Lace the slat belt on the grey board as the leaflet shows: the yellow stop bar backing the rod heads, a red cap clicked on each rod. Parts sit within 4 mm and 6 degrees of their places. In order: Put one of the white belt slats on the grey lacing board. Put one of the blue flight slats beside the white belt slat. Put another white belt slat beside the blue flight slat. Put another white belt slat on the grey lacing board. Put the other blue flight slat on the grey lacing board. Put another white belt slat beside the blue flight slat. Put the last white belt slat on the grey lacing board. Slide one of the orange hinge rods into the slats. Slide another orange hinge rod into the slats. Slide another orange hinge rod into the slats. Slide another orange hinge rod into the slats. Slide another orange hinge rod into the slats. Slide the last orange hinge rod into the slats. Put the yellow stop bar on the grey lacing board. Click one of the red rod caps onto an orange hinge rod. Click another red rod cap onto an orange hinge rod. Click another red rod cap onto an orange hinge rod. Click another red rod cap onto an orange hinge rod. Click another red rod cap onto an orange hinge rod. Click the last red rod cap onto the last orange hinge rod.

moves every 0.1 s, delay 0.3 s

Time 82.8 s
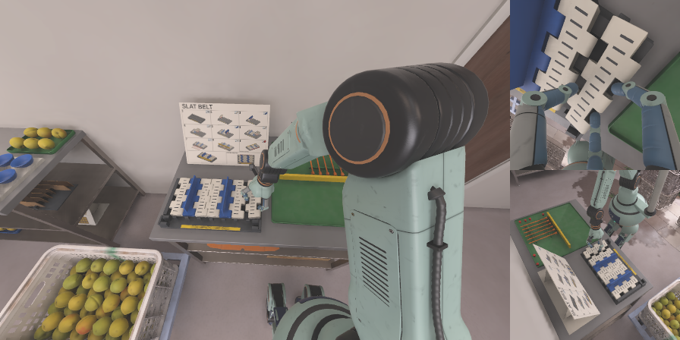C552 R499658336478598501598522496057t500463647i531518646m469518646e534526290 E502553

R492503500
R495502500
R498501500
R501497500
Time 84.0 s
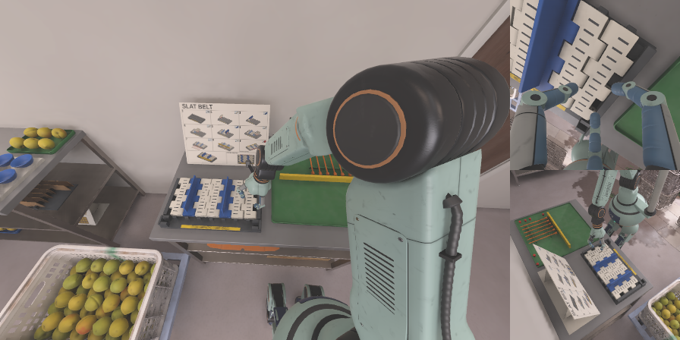C552 R497653336478598501597522496057t500463647i532518647m468518646e534524287 E502553

R510497505501493499500t500512500i490494500m510494500
R522495511503484498500
R537496518506473498500t500512500i490494500m510494500
R549499524508464497500t500502500i498499500m502499500
R554500526508460497500t500506498i493496497m507496497
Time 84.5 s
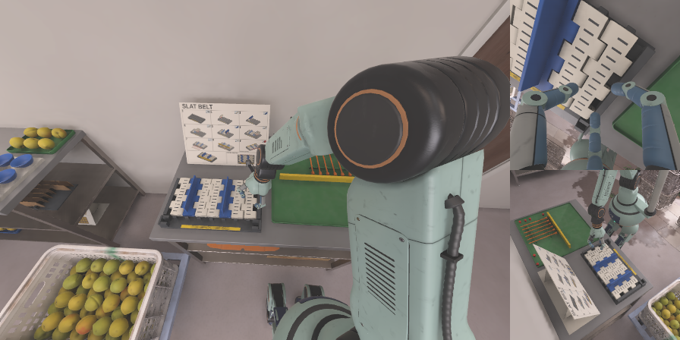C552 R501652338479598501598521508042t500472647i525515647m475515647e536524287 E502553

R556500527507458496500t500505500i496498500m504498500
R557500528507457496500
R557500528507457496500i498499501m502499501
R558501528507456496500t500504498i495497498m504497498
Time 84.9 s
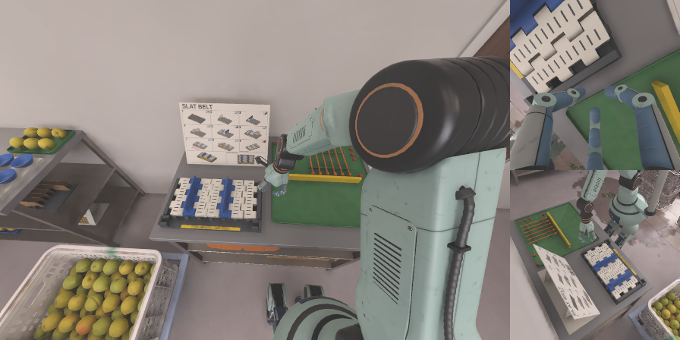C552 R524651349483598501577513562026t500479646i518511645m481511645e545526291 E502553

R557501527506457496500t500510496i488493494m512493494
R556500527506457496500t500499501i500500501m500500501
R558500528505456496500t500496502
R557500527505457496500i506503503
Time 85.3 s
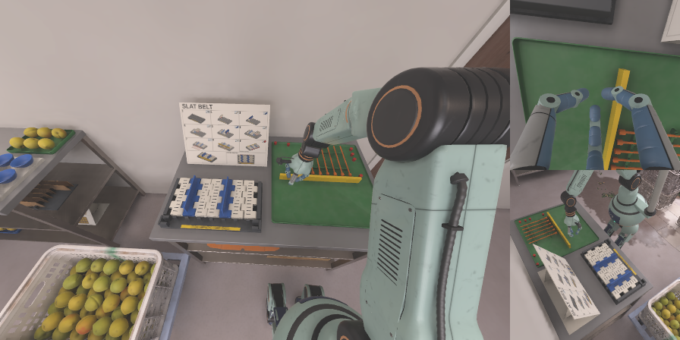C552 R549651361487599500524503597015t500485645i513508644m486508644e554531297 E502553

R557501528505456496500
R556501528504456496500
R556501527503457496500
R558500527503456496500
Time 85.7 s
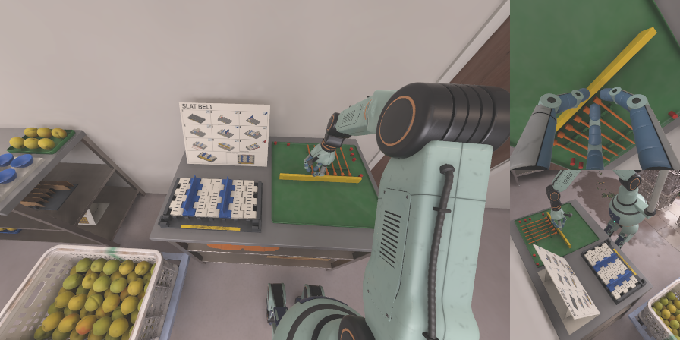C552 R571651372491600500467497594021t500481647i516509647m484509647e564539304 E502553

R557500528503456496500
R556502528502457496500
R551505525501460496500
R534512517501473497500
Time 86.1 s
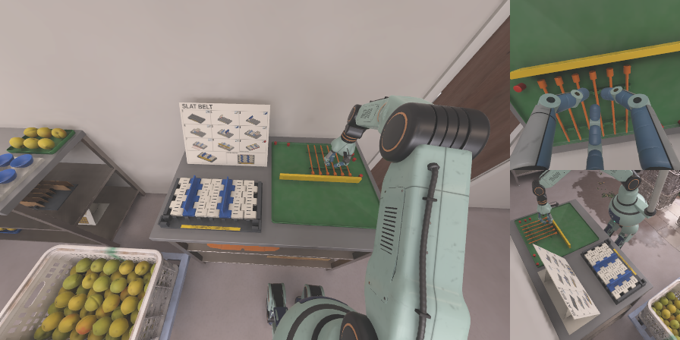C552 R596651383496600500416496554022t500481647i517509646m484510647e575553311 E502553

R516518509501486499500
R505515504501495499500
R502508502
hold
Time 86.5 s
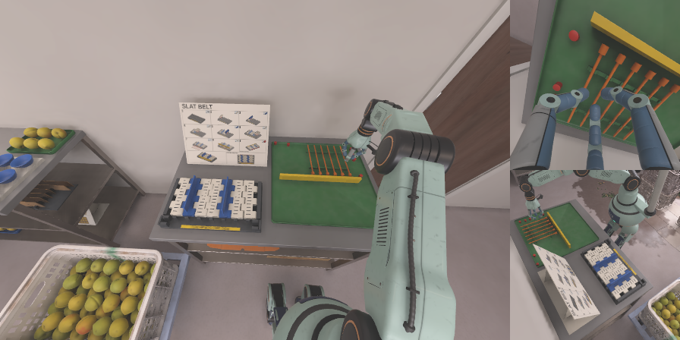C552 R615655392499600499400499508022t500481647i517509646m484510647e583571316 E502553

hold
hold
hold
R500510500
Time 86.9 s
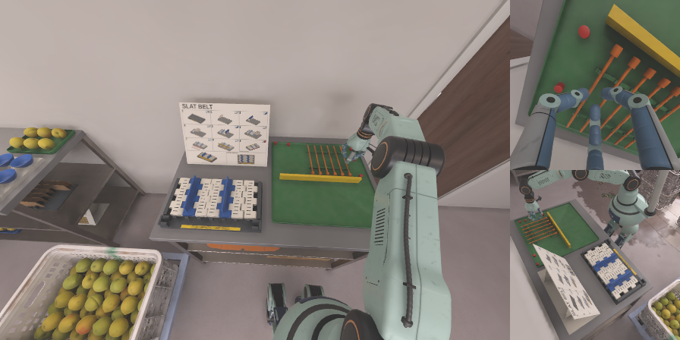C552 R616658393500600500400500506022t500481647i517509646m484510647e583573316 E502553

R501519500
R501520500
R501516500
R500510500
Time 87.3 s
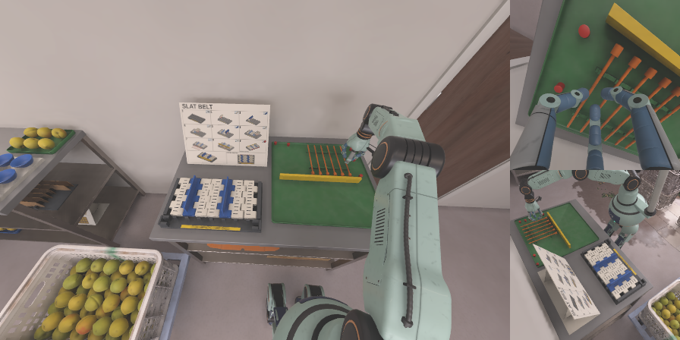C552 R616661393500600500400500506022t500481647i517509646m484510647e584575317 E502553

hold
hold
hold
Rt500505500i496498500m505497500
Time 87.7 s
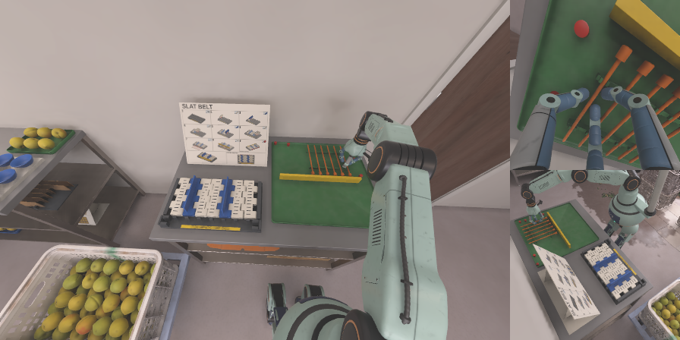C552 R616666393500600500400500506022t500481647i517509646m484510647e584577317 E502553

hold
Rt500505500i496498500m505497500
Rt500505500i496498500m505497500
Rt500505500i496498500m505497500
Rt500501500i496497500m501499500
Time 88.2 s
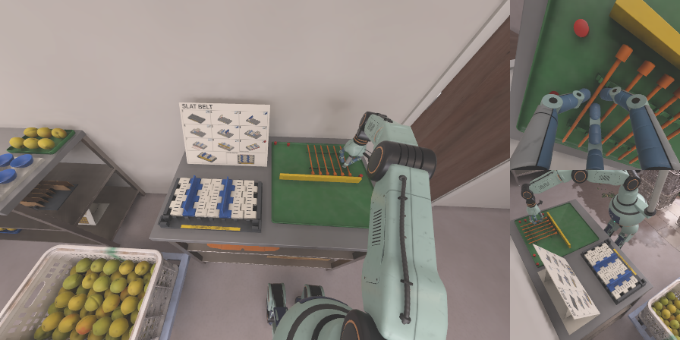C552 R616666393500600500400500506013t500486647i513507647m488507647e584577317 E502553

Rt500500499i495497500m500499499
Ri495497500
Ri494496499
Rt500504498i496497497m504497498
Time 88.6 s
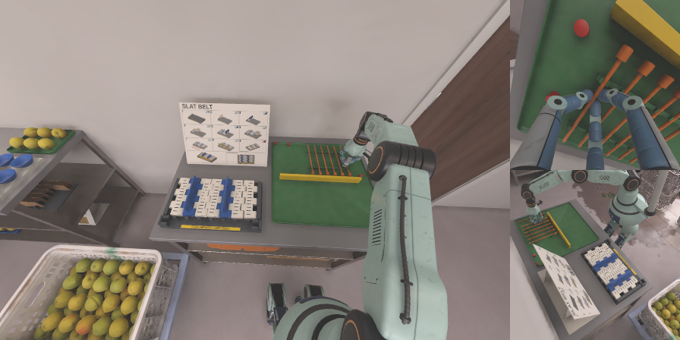C552 R616666393500600500400500506009t500487648i510506647m490506648e584577317 E502553

Rt500508497i493495495m509495496
Rt500511495i490493492m512493493
Rm510494494
Ri492494494
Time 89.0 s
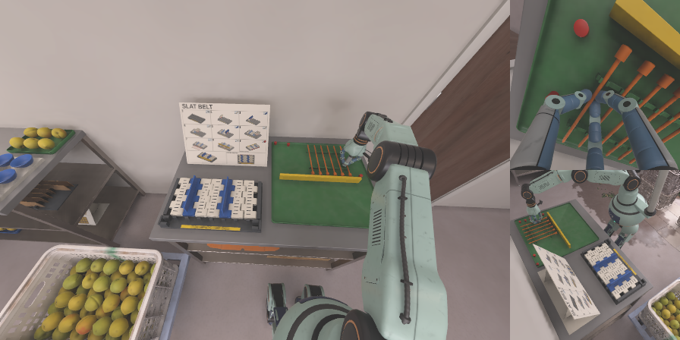C552 R616666393500600500400500506005t500486647i506505647m491505646e584577317 E502553

hold
hold
R500487500t500512494i488492492m512492492
R499472499m513492492
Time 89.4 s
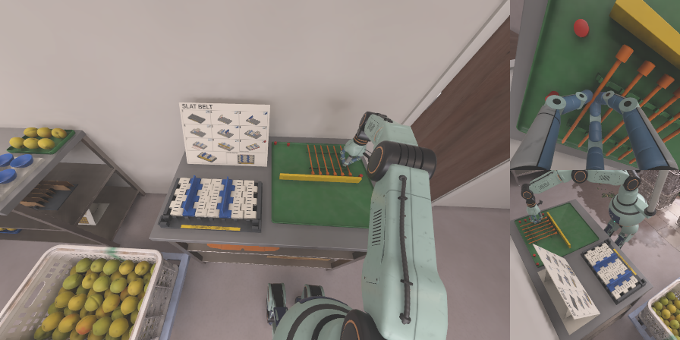C552 R616666393500600500400500506002t500488647i506504646m493505645e584577317 E502553

R491460494t500513494
R479456488i487491491
R463469481
R451486473
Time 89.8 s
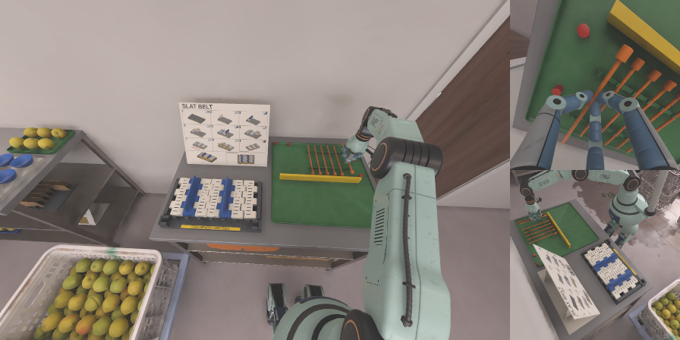C552 R615656392500600500400500506002t500488647i505504646m494504645e582569315 E502553

R445496470
R445499470
R444500469
R444500469
